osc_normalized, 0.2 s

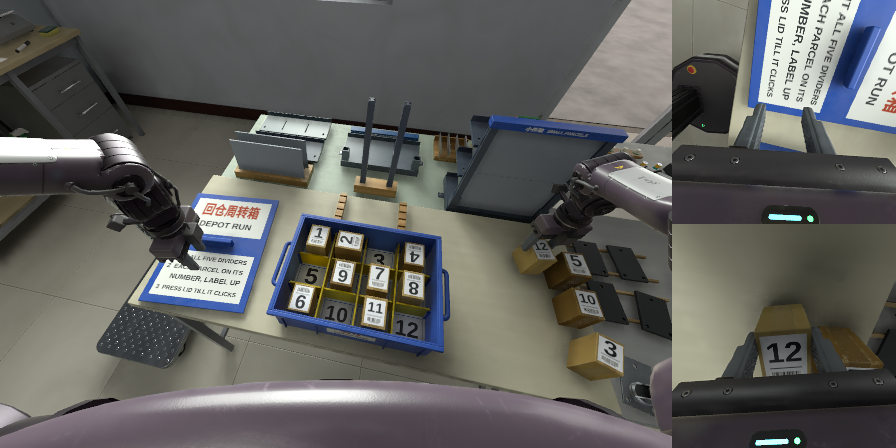R 520 -568 862, 0 0 -100, 0 -100 0, 55. L 433 323 963, 0 0 -100, 100 0 0, 40. Base. Head 0 54. Camera 130 -1 1512, 58 0 -81, 0 -100 0

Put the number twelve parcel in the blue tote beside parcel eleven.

[-0.060, 0.119, 0.151, 0.000, 0.001, -0.013, 0.08, 0.002, -0.001, -0.001, 0.000, 0.000, 0.000, 0.28, 0.000, 0.000, 0.000, 0.000, 0.000]
